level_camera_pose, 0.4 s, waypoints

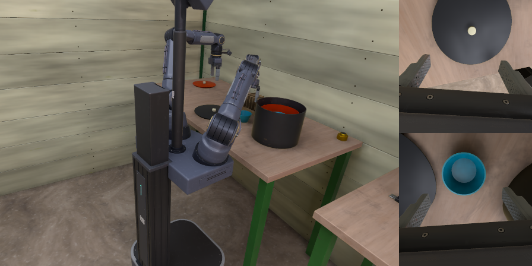R 321 525 1590, 0 100 -1, 85 0 -53, 110. L 123 435 1715, 1 100 0, 22 0 -97, 105. Base. Camera 681, 3 44 90, 100 -6 0
R580631647500600499585500447110 L531609679501600500522500403105 B500500500

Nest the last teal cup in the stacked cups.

R579647648500600500585500447110 L530609679500600500522500403105
